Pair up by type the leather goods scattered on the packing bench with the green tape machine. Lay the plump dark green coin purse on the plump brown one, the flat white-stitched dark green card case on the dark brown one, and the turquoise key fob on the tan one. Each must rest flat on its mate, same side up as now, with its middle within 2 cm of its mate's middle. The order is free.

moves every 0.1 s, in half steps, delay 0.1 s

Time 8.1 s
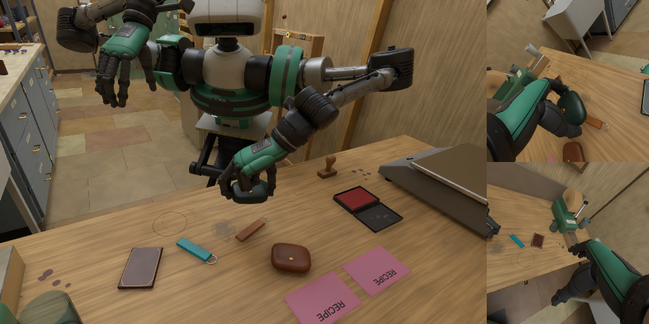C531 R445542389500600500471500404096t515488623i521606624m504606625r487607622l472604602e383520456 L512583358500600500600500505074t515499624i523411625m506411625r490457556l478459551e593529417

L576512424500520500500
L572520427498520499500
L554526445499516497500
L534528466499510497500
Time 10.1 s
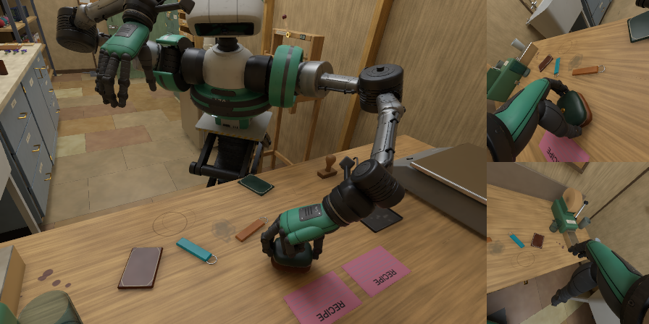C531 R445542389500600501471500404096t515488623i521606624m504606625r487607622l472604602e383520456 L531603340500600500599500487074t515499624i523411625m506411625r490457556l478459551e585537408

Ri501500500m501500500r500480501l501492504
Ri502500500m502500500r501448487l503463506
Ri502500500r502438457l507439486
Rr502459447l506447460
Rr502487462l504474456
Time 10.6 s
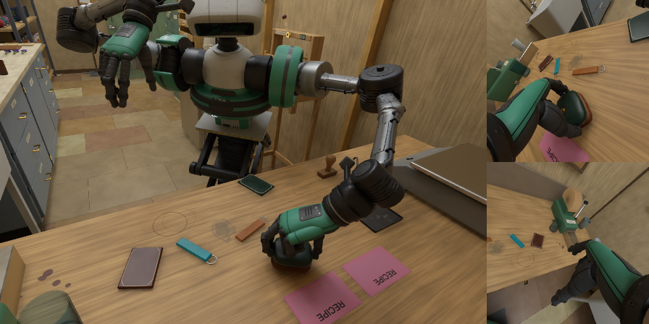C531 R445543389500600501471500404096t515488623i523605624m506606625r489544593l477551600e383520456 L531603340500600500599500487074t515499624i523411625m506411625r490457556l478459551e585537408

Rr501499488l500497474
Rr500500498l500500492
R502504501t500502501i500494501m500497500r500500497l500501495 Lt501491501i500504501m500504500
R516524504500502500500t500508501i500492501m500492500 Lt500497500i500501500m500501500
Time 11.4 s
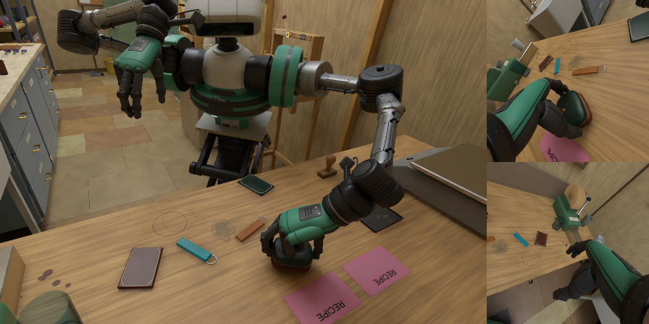C531 R454552392500600501466500406083t515498625i524595626m506596625r490540566l478539560e389521449 L531603340500600499599500487078t515502624i524409625m506409626r490457556l478459551e586537408

R595550525500516500500t500516501i499494501m500492500r500500497l501500498e575476451 L500478500t500504500i500493500m500493500r500501501l500501501
R595548525500518500500t500502500i500499500m500499500r500500499l501500500e585464459 L500462500t500508499i500489500m500489500r500501502l501502503
R595546525500518500500t500509500i500494500m500495500r500500499l501500499e593460465 L502444501t500505500r500502506l501502505
R595548525500516500500t500492499i500502499m501503500r500500502l500500501e597466469 L509422500500498500500r500501504
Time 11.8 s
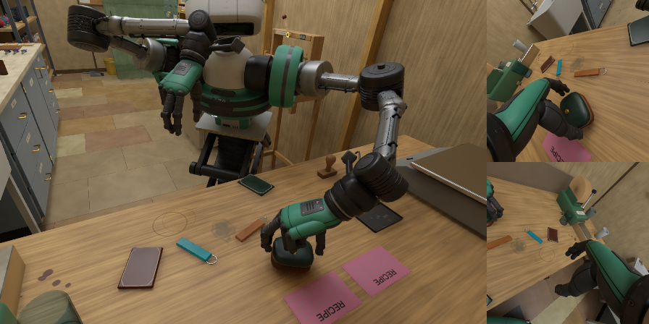C531 R474563397500600500454500411069t515507625i523591626m506591625r490540565l479539559e406515440 L531597340500600499599500487095t515509624i524398625m506400626r490458557l478460553e586534409

R594548522498516499500r500500501 L518406500500494500500
R594550524498516499500 L535404502500486500500r500502503l500500502
R592554523500516500500m500501500 L549406501502480501500r500502503
R587560523500516500500 L564414499502476501500r500501503l500500502
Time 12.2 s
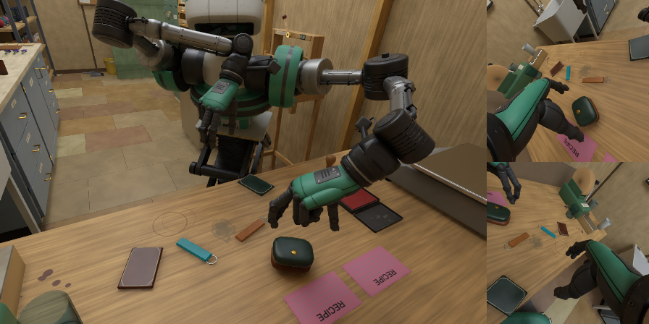C531 R492572401500600500445499416077t515501625i523592625m507593625r490540566l479539560e423513435 L535580340500600499600500492096t515509624i524398626m506397626r490460562l479461556e589530412

R584566521500514500500e597540478 L568424499500474500500l500500502
R574572518498512499500e586550482 L561444500500476500500r500499501
R562580514499512497500e574564484 L546462502501482498500r500499501
R540572510e546564486 L524480501501490498500r500499501
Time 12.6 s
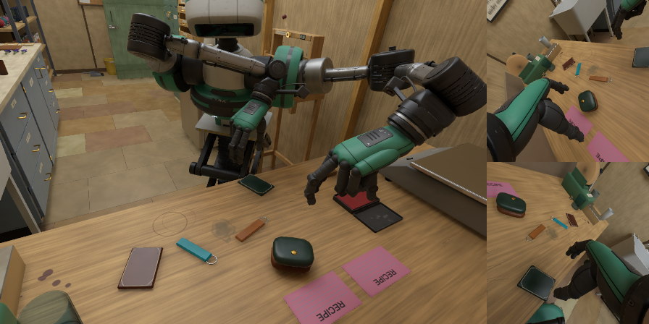C531 R510586405499600500437499423078t515500624i523593625m507593625r490540566l479539560e444521430 L548565340499600499599501511096t515509624i524398626m506397626r490461565l478461559e594528419

R518558505500502500500e523560487 L507496499
R504528500e504534493 Lr500500501
Re499512497
hold
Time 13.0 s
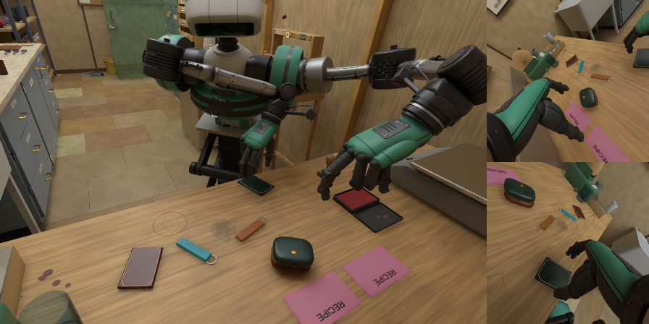C531 R516598407499600500434499425078t515500624i523593625m507593625r490540566l479539560e450532428 L552562340500600500599500515096t515509624i524398626m506397626r490460566l478461559e595527420

hold
R499518502e500522496
R498534504e497544492
R498540504e497552492
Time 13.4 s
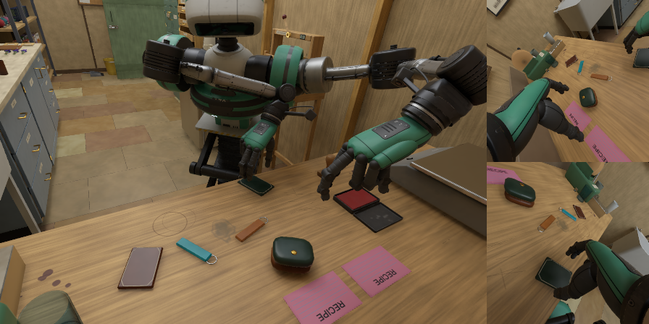C531 R516601407499600499434499425078t515500624i523593625m507593625r490540566l479539560e450537427 L552562340500600500599500515096t515509624i524398626m506397626r490460566l478461559e595527420

R497536501e497548494
R499530502e497540496
R499522502e496532498
R500516500e498524499
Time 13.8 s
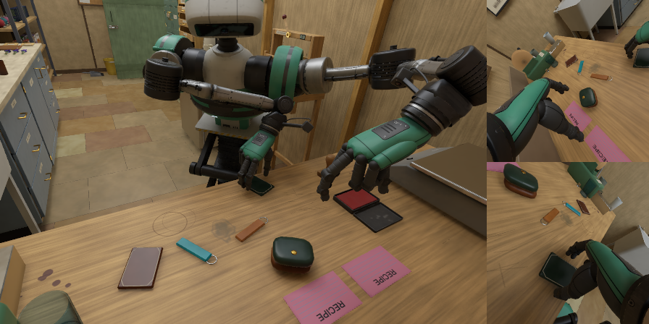C531 R515608407499600500434499425078t515500624i523593625m507593625r490540566l479539560e449545426 L552562340500600500599500515096t515509624i524398626m506397626r490460566l478461559e595527420

R500512500e498522499
R500506500
hold
hold
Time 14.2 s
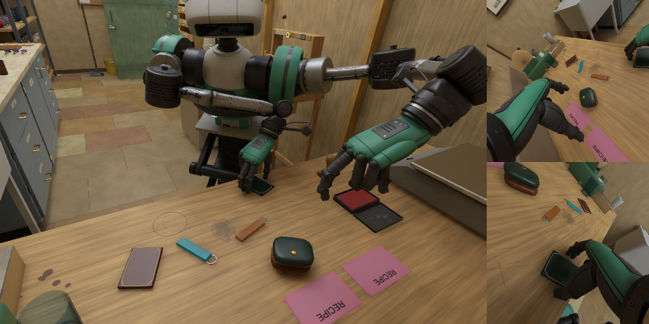C531 R515610407499600499434499425078t515500624i523593625m506593625r490540566l479539560e449548426 L552562340500600500599500515096t515509624i524398626m506397626r490460566l478461559e595527420

Rt500505500i500494500m500495500
Re502512501
Ri500494500
Rt500506500i500494500m500495500
Rt500506500i500494500m500495500
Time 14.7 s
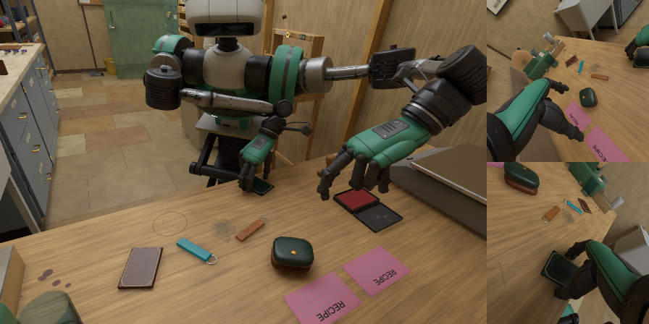C531 R515610407499600499434499425071t515502624i523586625m506589625r490540566l479539560e449550426 L552562340500600500599500515096t515509624i524398626m506397626r490460566l478461559e595527420

Ri500494500m500495500
Rt500506500i500495500m500495500
Rt500502500i501500500m500495500
Ri500501500m500495500
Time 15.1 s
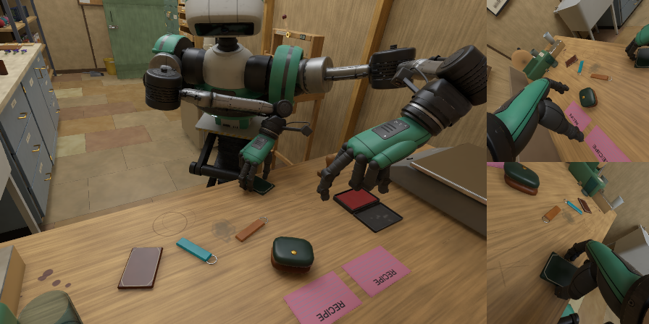C531 R515610407500600499434499425064t515504624i524581625m506584625r490540566l479539560e449550426 L552562340500600500599500515096t515509624i524398626m506397626r490460566l478461559e595527420

Rm500495500
Rm500495500
Rt500505500i500499500m500499500
Rt500510501i500497500m500498500r500500499l500500499
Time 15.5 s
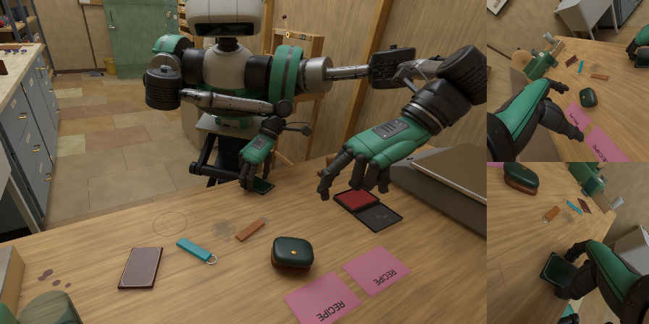C531 R515610407499600499434499425063t515504624i524582625m506582625r490540566l479539560e449550426 L552562340500600500599500515096t515509624i524398626m506397626r490460566l478461559e595527420

Rt501513501i500495500m500497500r500500497l501500497
Rt500512500i500496500
Ri500496500m500496499r500500497l501500497
Rr500500497l500500498
hold
Rr500500497l500500498
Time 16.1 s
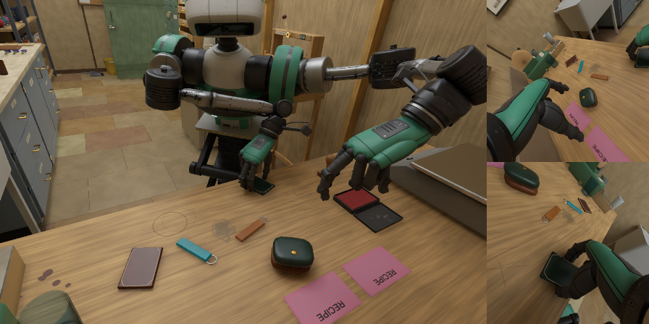C531 R515610407500600499434499425061t515505624i524581625m506581625r490540560l479540555e449550426 L552562340500600500599500515096t515509624i524398626m506397626r490460566l478461559e595527420

hold
Rt501510500r500501497l500501498
hold
Rl500501498
Rr499501499l500501498
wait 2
R498500499r500501499
R498494499
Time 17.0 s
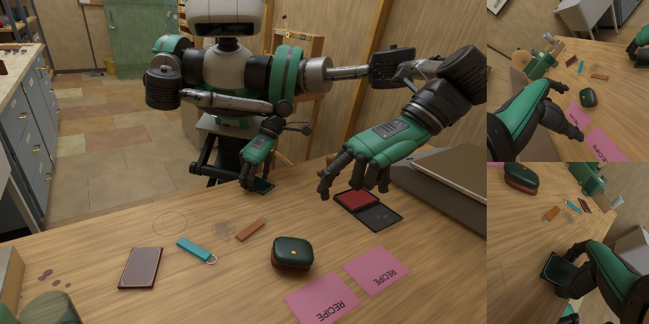C531 R515610407500600499434499425061t515505624i524581625m506581625r490541557l478541551e449550426 L552562340500600500599500515096t515509624i524398626m506397626r490460566l478461559e595527420

R500484500
R501474503
R501462503
R499446502
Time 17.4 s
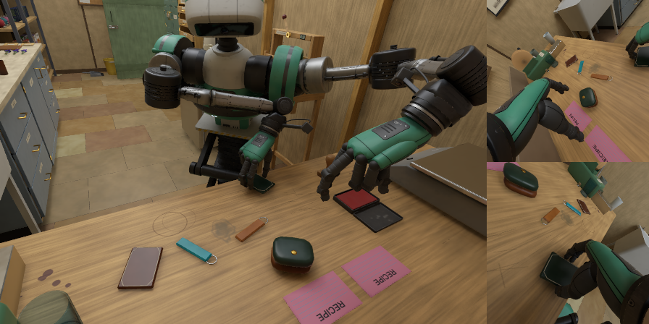C531 R515606407500600499434499425061t515506624i524581625m506582625r490542556l478541551e448547426 L552562340500600500599500515096t515509624i524398626m506397626r490460566l478461559e595527420

R500452500
R500474500
hold
hold
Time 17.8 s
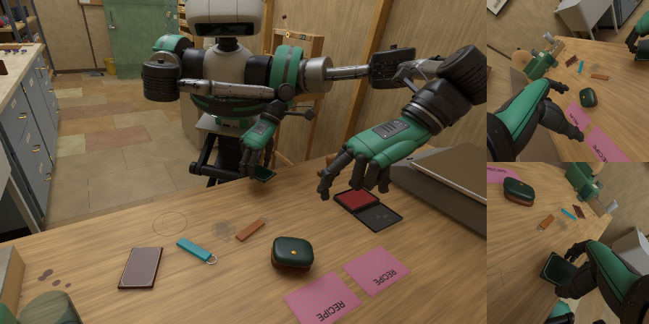C531 R515598407499600499434499425061t515506624i524581625m506582625r490542556l478541551e448544426 L552562340500600500599500515096t515509624i524398626m506397626r490460566l478461559e595527420

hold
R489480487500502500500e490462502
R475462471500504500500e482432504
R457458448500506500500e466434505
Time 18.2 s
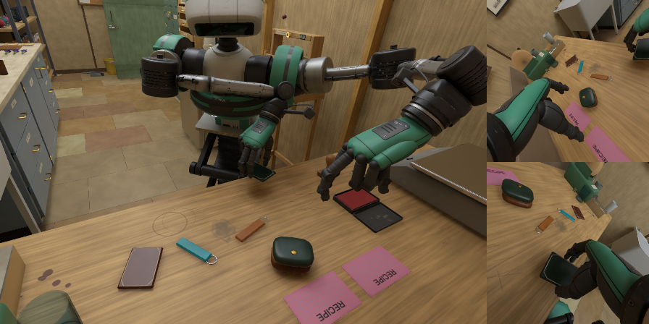C531 R513595404499600499433499426061t515506624i524581625m506582625r490542556l478541551e446537426 L552562340500600500599500515096t515509624i524398626m506397626r490460566l478461559e595527420

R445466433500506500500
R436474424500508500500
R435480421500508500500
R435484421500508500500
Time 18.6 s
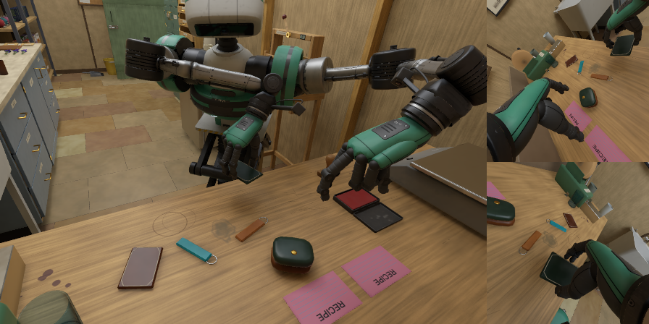C531 R502589391499600500430499429061t515506624i524581625m506582625r490542556l478541551e439532426 L552562340500600500599500515096t515509624i524398626m506397626r490460566l478461559e595527420

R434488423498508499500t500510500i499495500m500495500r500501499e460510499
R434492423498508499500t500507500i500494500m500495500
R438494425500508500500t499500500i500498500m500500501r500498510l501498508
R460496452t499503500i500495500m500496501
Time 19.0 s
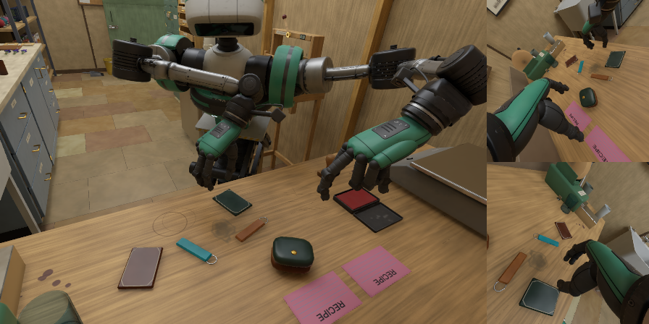C531 R488587374500600500426500433041t516518624i523574625m506575624r490542556l478541551e430533427 L552562340500600500599500515096t515509624i524398626m506397626r490460566l478461559e595527420

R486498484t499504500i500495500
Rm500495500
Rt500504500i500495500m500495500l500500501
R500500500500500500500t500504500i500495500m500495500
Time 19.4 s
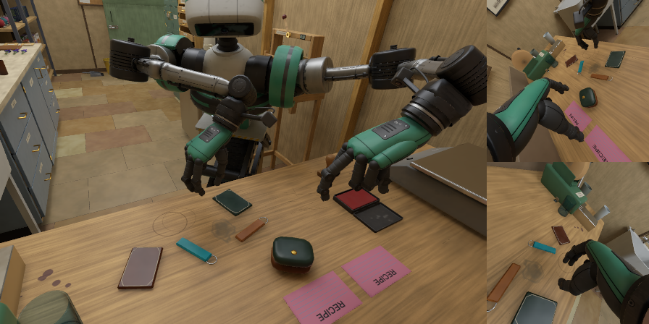C531 R485587370499600500425499434032t515522624i523568625m506570625r490540566l479539559e429533427 L552562340500600500599500515096t515509624i524398626m506397626r490460566l478461559e595527420

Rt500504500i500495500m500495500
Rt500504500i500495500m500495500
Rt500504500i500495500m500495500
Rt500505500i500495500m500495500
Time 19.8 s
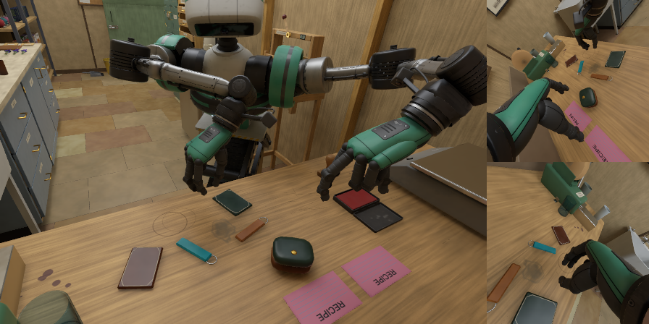C531 R485587370499600500425500434021t515527624i523562625m506564625r490540566l479539560e429533427 L552562340500600500599500515096t515509624i524398626m506397626r490460566l478461559e595527420

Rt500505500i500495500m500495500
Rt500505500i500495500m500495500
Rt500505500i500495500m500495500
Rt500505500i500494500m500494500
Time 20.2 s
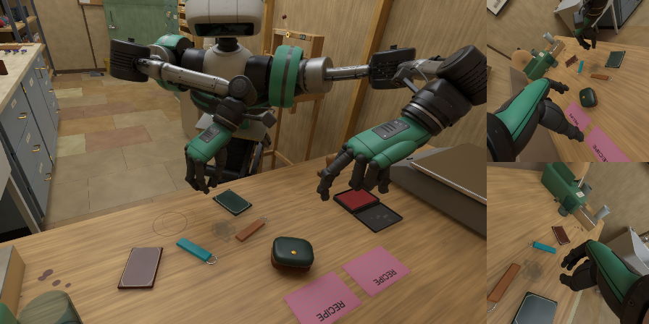C531 R485587370499600500425500434009t515533624i524556626m506558626r490540566l479539560e429533427 L552562340500600500599500515096t515509624i524398626m506397626r490460566l478461559e595527420

Rt500505500i500495500m500494500
R499498502t500499500i500502500m500504500
R503492504t500493500i500513500m500511500
R505486507t500487500i500517501m500517500
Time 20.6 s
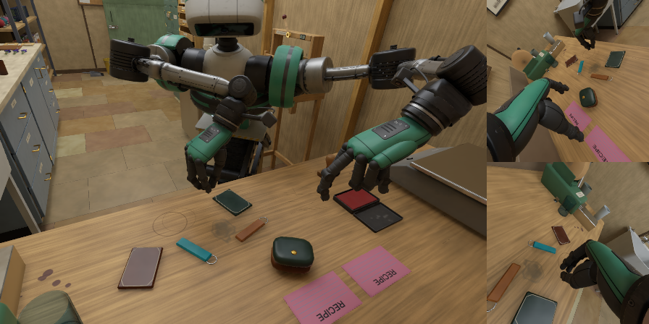C531 R485587370499600500425500434005t515535624i524553626m506556626r490540566l479539560e429533427 L552562340500600500599500515096t515509624i524398626m506397626r490460566l478461559e595527420

R512488515500498500500t500484500i500517500m500518500
R518494523500496500500t500482500i500519500m500518500
R521502525t500482500i500519499m500517500
R521506525500498500500t500482500i500519500m500517500
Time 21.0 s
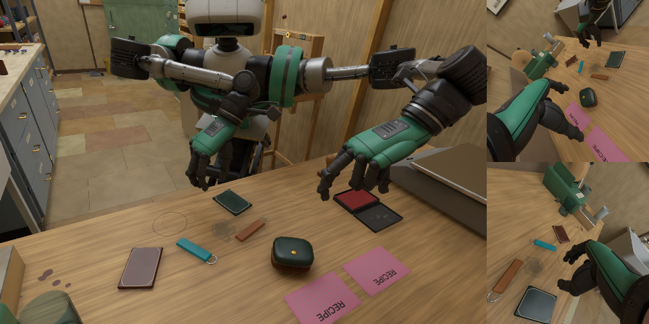C531 R488585374499600500426499433053t515513625i524581626m506581626r490540566l479539560e430531427 L552562340500600500599500515096t515509624i524398626m506397626r490460566l478461559e595527420

R521508525500496500500t500487500
R521510525i500507500
R519514524500498500500i500502499
R518516521500498500500
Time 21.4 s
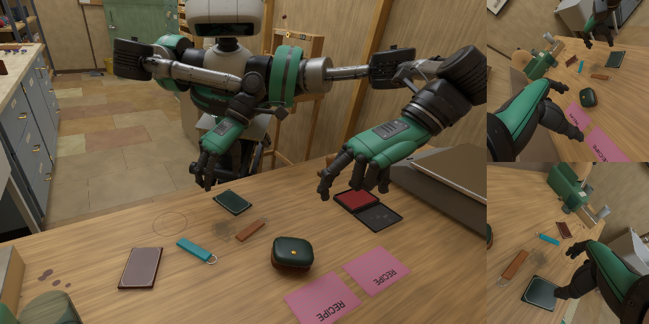C531 R492588379499600500427499431078t515500625i524593626m506593626r490540566l479539560e432532427 L552562340500600500599500515096t515509624i524398626m506397626r490460566l478461559e595527420

R518516521500496500500
R517518520
R515520519500498500500
R515522519500498500500
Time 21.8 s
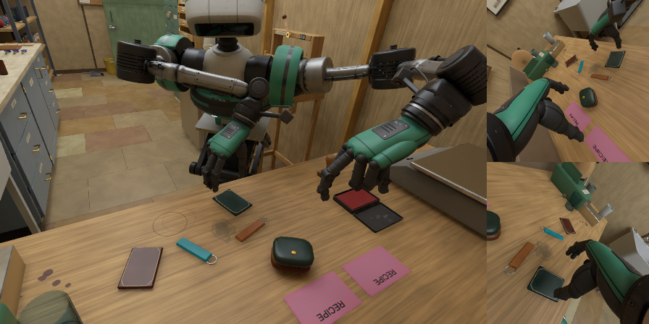C531 R496592383499600499429499430078t515500625i524593625m506593626r490540566l479539560e434534426 L552562340500600500599500515096t515509624i524398626m506397626r490460566l478461559e595527420

R512524515500498500500
R510526512500498500500
R507524508
R504518505
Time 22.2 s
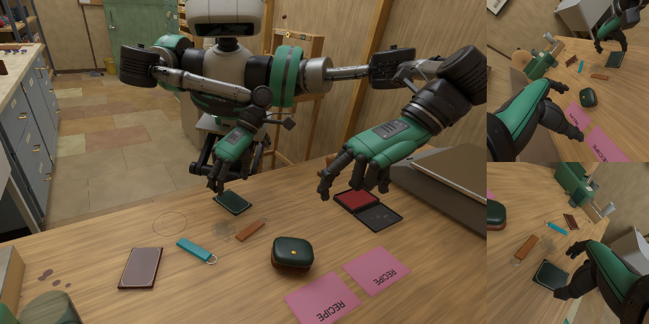C531 R498597386499600499430499429078t515500625i524593625m506593626r490540566l479539560e435536426 L552562340500600500599500515096t515509624i524398626m506397626r490460566l478461559e595527420

hold
R500502500
hold
hold
R499518502e497526496
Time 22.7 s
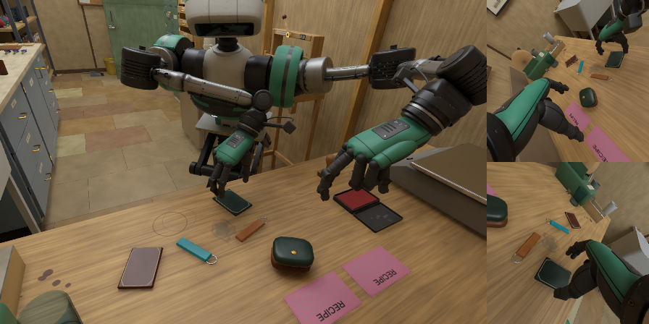C531 R499598386499600499430499429078t515500625i524593625m506593626r490540566l479539560e435537426 L552562340500600500599500515096t515509624i524398626m506397626r490460566l478461559e595527420

R499536502e496546495
R497542501e497554496
R497538501e498546499
R499532502e498534499
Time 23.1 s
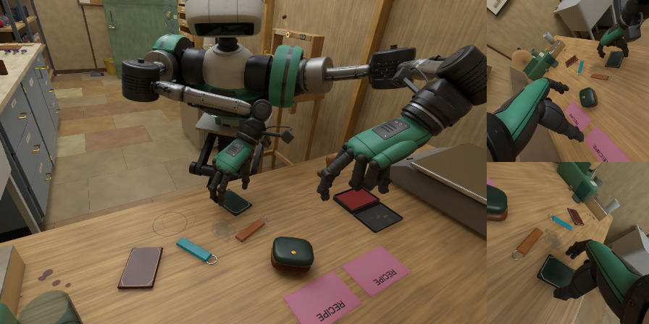C531 R498605386499600500430499429078t515500625i524593625m506593626r490540566l479539560e435544425 L552562340500600500599500515096t515509624i524398626m506397626r490460566l478461559e595527420

R499522502e501518498
R500514500e500514500
R500508500e502516501
R499504502
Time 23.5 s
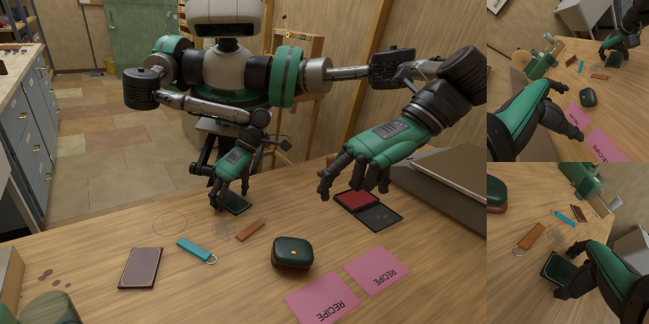C531 R498610386499600499430499429078t515500625i524593625m506593626r490540566l479539560e435551425 L552562340500600500599500515096t515509624i524398626m506397626r490460566l478461559e595527420

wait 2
R500502500
Rt500501500i500496500m500498500
Rt500504500i500494500m500495500
Ri500494500
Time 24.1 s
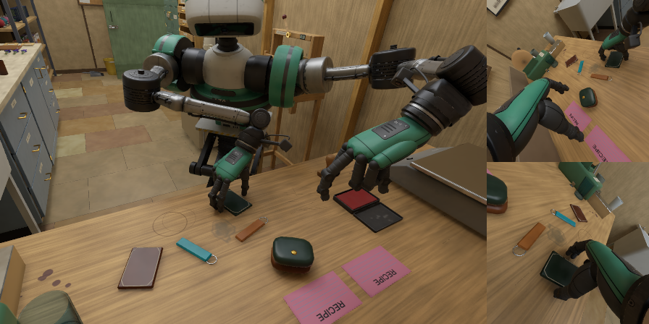C531 R498610386499600499430499429077t515500625i524591625m507593625r490540566l479539560e434551425 L552562340500600500599500515096t515509624i524398626m506397626r490460566l478461559e595527420

Ri500494500m500495500
Rt500504500i500494500m500495500
Rt500504500i500494500m500495500
Rt500505500i500495500m500495500
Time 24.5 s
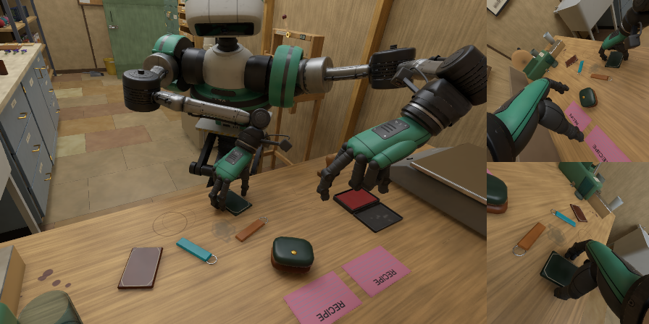C531 R498610386500600499430499429068t515502624i524583625m507588625r490540566l479539560e434551425 L552562340500600500599500515096t515509624i524398626m506397626r490460566l478461559e595527420

Rt500505500i500495500m500495500
Rt500501500i500500501m500495500
Ri500501500m500495500
Rm500495500
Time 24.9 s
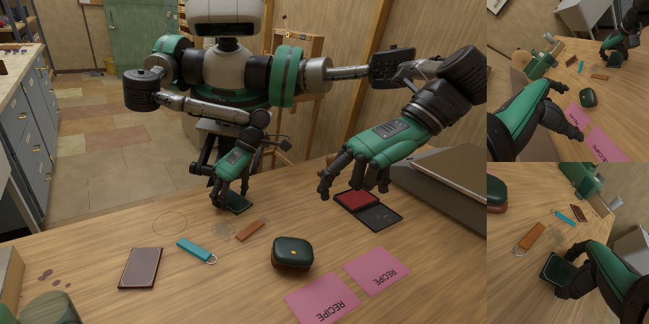C531 R498610386500600499430499429064t515503624i524581626m507583625r490540566l479539560e434551425 L552562340500600500599500515096t515509624i524398626m506397626r490460566l478461559e595527420

Rm500495500
Rt500503500i500499500m500499500
Rt500509501i500496500m500498500r500500498l500500499
Rt500512501i499495500m500497500r500500497l501500497
Rt500511500m500496499
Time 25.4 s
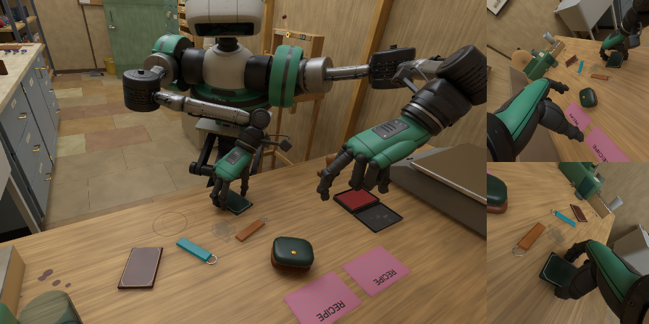C531 R498610386500600499430499429062t515504625i524580625m507581625r490540564l479539558e434551425 L552562340500600500599500515096t515509624i524398626m506397626r490460566l478461559e595527420

Rr500500497l501500497
Rr500500497
Rl500500498
Rr500500497l500500498
hold
Rr500501497l500501498
hold
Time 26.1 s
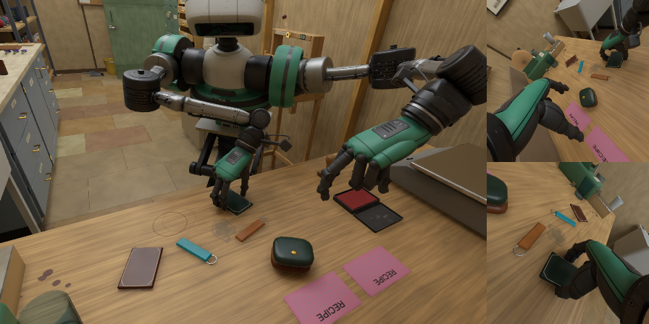C531 R498610386500600499430499429061t515505624i523580625m507581625r490540559l479539554e434551425 L552562340500600500599500515096t515509624i524398626m506397626r490460566l478461559e595527420

hold
Rr500501498l500501498
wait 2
R500496500r499502499l500501500
R499488502
R500478500
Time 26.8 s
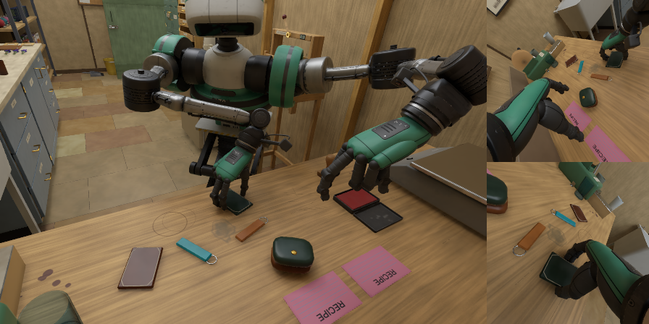C531 R498609386500600499430499429061t515505624i523581626m507581625r490543556l478542551e434551425 L552562340500600500599500515096t515509624i524398626m506397626r490460566l478461559e595527420

R500468500
R501454503
R501448503
R500462500
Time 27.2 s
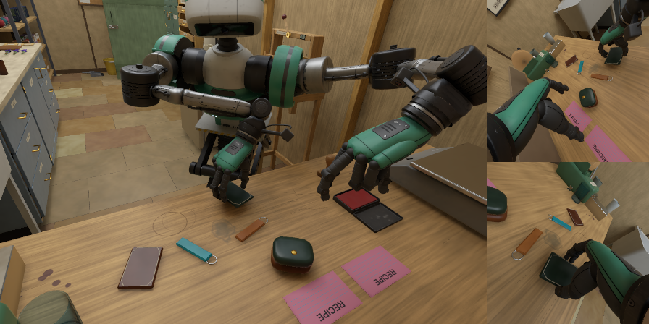C531 R498602386500600499430499429061t515505624i523581626m507581625r490543556l478542551e434548425 L552562340500600500599500515096t515509624i524398626m506397626r490460566l478461559e595527420

hold
hold
hold
R491480491
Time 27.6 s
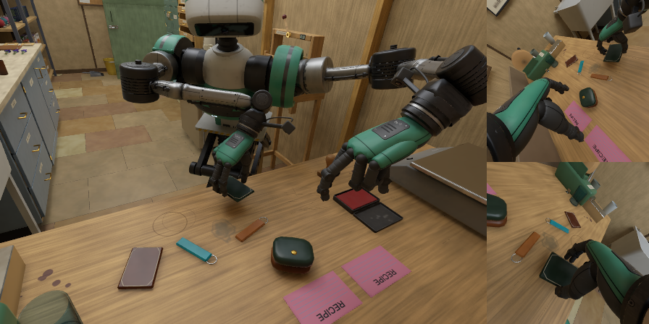C531 R498599386499600499430499429061t515505624i523581626m507581625r490543556l478542551e434545425 L552562340500600500599500515096t515509624i524398626m506397626r490460566l478461559e595527420

R478460477500502500500e487462502
R462454456500506500500e482456504
R448462439500508500500
R439472430500508500500
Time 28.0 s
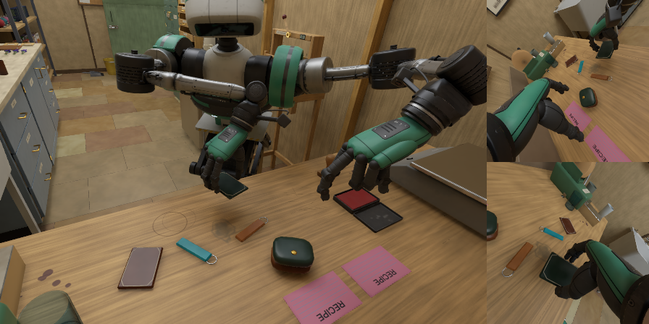C531 R493591379499600499428499431061t515505624i523581626m507581625r490543556l478542551e432540425 L552562340500600500599500515096t515509624i524398626m506397626r490460566l478461559e595527420

R437480426500508500500
R437486426500508500500
R439488427498508499500
R439492427497508501500
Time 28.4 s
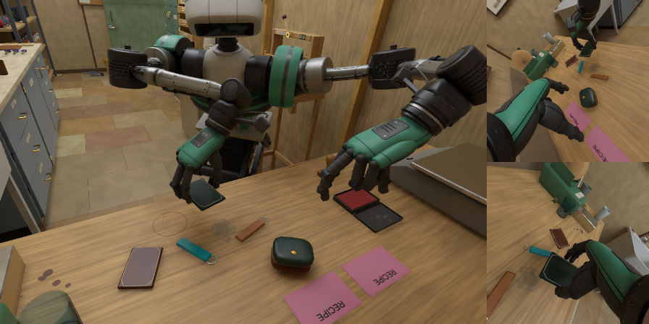C531 R479588364499600500424500435061t515505624i523581626m507581625r490543556l478542551e427537426 L552562340500600500599500515096t515509624i524398626m506397626r490460566l478461559e595527420

R437496426497508501500e501514498
R437502426498508499500e506518497
R437508426498510499500e518516496
R439514427497508501500
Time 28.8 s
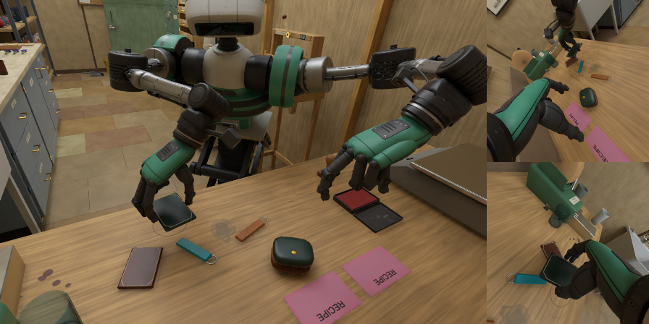C531 R464588346500600500419500441061t515505624i523581626m507581625r490543556l478542551e429540426 L552562340500600500599500515096t515509624i524398626m506397626r490460566l478461559e595527420

R443518432497508501500
R457526448
R474528468497504501500
R488518485
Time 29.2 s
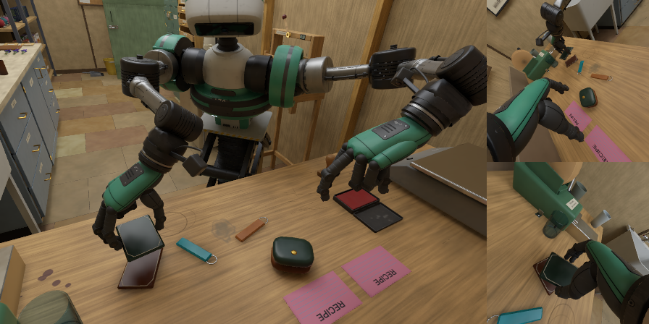C531 R455592335499600500417499444061t515505624i523581626m507581625r490543556l478542551e435542425 L552562340500600500599500515096t515509624i524398626m506397626r490460566l478461559e595527420

hold
hold
R502500501500500500500
R502500501
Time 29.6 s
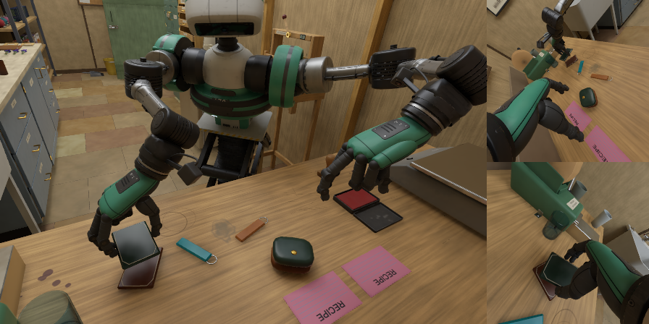C531 R454594334499600499417499445061t515505624i523581626m507581625r490543556l478542551e437544425 L552562340500600500599500515096t515509624i524398626m506397626r490460566l478461559e595527420

hold
hold
hold
R502528501
R503556499
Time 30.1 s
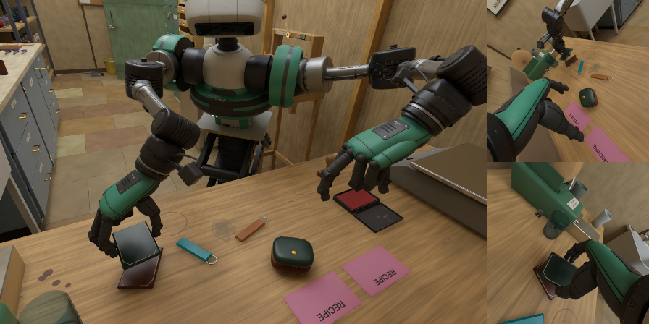C531 R454594334499600499417499445061t515505624i523581626m507581625r490543556l478542551e437544425 L552562340500600500599500515096t515509624i524398626m506397626r490460566l478461559e595527420

R503562499
R503548499
R502532501
R502518501
